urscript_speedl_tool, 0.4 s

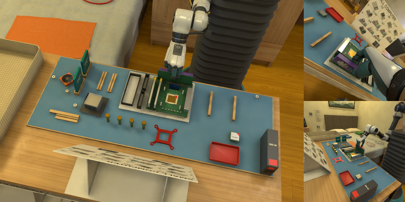R 150 1020 821, -3 100 0, -16 -1 -99, 14, tips 15 33 124, 23 62 125, 6 61 125, -10 43 56, -22 42 51. Base. Camera 1113, 4 83 55, 100 -5 0

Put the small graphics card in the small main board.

speedl(in_tool([-0.002, 0.000, -0.015, 0.00, 0.00, 0.00]), a=5)
rq_move(255)
set_thumb([0.000, 0.000, 0.000])
set_index([0.000, 0.000, 0.000])
set_middle([0.000, 0.000, 0.000])
set_ring([0.000, 0.000, 0.000])
set_little([0.000, 0.000, 0.000])
set_base([0.000, 0.000, 0.000])
